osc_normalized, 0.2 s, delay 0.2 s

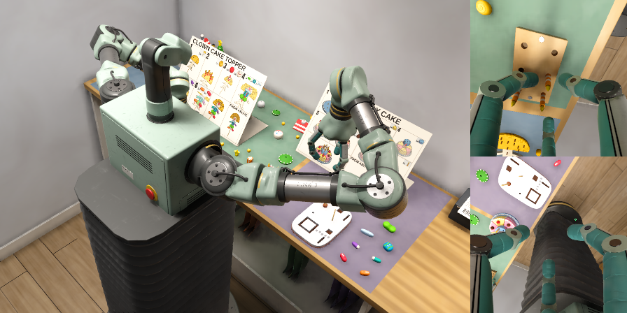R 331 -328 1172, 0 0 -100, -100 -5 0, 53, tips 0 -35 147, 30 17 147, -30 18 146. L 369 345 821, 0 0 -100, -72 -69 0, 58, tips 0 23 147, 20 -11 147, -56 -33 147. Base. Camera -528 -752 2018, 54 49 -68, 70 -72 4

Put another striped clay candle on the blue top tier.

[0.000, 0.000, 0.000, 0.000, 0.000, 0.000, 0.25, 0.000, 0.000, 0.000, 0.000, 0.000, 0.000, 0.000, 0.000, 0.000, 0.006, 0.000, 0.004, 0.000, 0.000, 0.000, 0.25, 0.000, -0.023, 0.010, -0.017, 0.011, 0.007, 0.000, 0.000, 0.000, 0.000, 0.000, 0.000]
